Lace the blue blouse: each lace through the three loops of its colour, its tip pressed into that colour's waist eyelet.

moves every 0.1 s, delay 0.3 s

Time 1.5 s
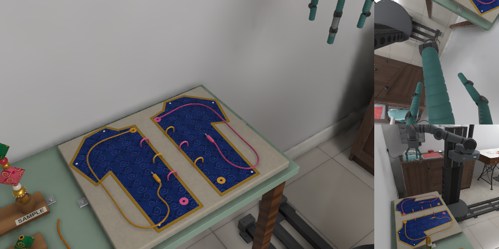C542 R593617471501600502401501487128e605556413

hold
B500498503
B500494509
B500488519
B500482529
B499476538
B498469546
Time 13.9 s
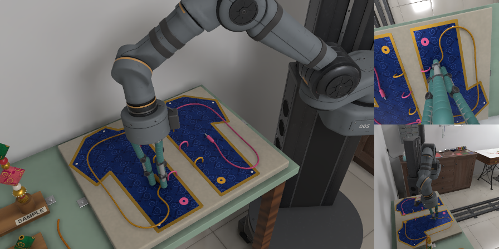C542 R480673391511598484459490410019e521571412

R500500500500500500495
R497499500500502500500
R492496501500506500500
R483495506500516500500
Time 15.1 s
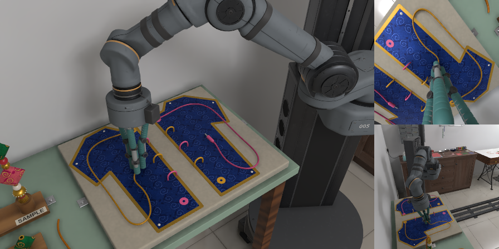C542 R463671403499598480409491460012e517574420

R493500530500537500500
R496500530500537500500
R498500530501537499500
R504500528501537499500
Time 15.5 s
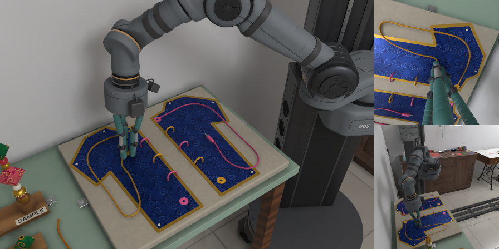C542 R457671414489598484401490508012e518574423

R510500526501537500500
R516500524501537500500
R520500522501538500500
R523500519500537499500
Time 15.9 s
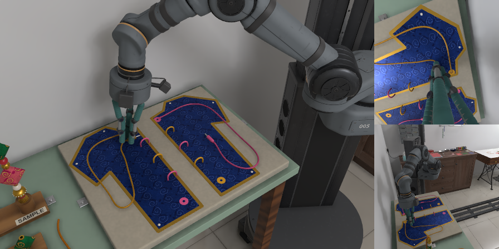C542 R457671429482598493424491565012e523572426

R524500516500537499500
R521500513501531499500
R515500509501522499500
R509500505500514499500
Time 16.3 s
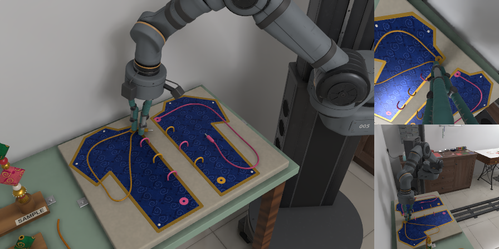C542 R464671437481598502463491593012e528569425

R505501502500507500500
hold
hold
R500500500500500499500
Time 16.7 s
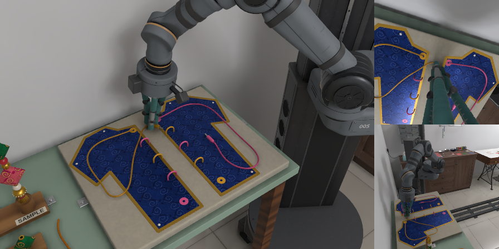C542 R471671441483598508498491600012e532568424

hold
hold
R504500500500505501500
R508501499500510501500
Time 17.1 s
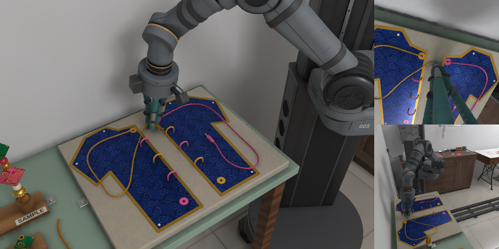C542 R472671441484598509500491600012e532568423

R513502498501517500500
R516503498501522499500
R515503498500523499500
R514502498500522500500
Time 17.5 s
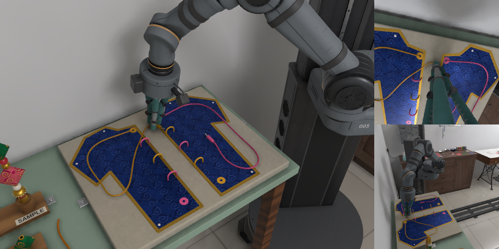C542 R474672441484598511511491599012e534567421

R510501497500517500500
R507500497501511500500
R503500498501505500500
R501500499500502500510
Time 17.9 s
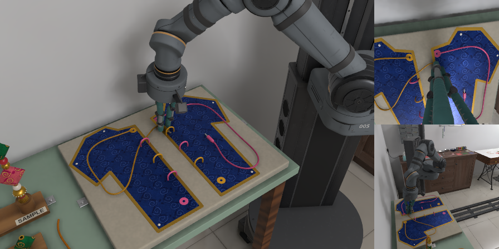C542 R480673440488598515539491591012e536568419

R500500500499501500506
hold
hold
hold
